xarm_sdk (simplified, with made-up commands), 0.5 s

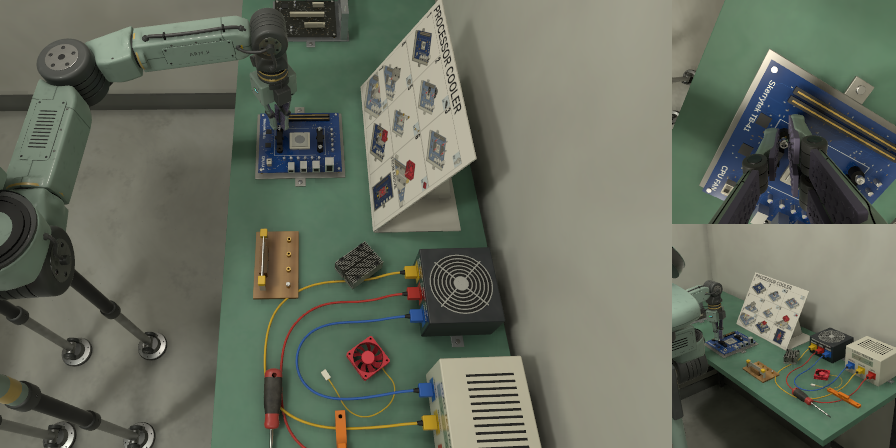R 597 430 852, 0 0 -100, 87 50 0, 8. Camera 668 -338 1745, 5 48 -87, 100 -4 3
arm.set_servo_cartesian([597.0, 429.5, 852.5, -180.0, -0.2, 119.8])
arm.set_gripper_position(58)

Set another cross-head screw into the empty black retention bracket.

arm.set_servo_cartesian([597.0, 429.4, 845.3, -180.1, -0.2, 119.8])
arm.set_gripper_position(52)
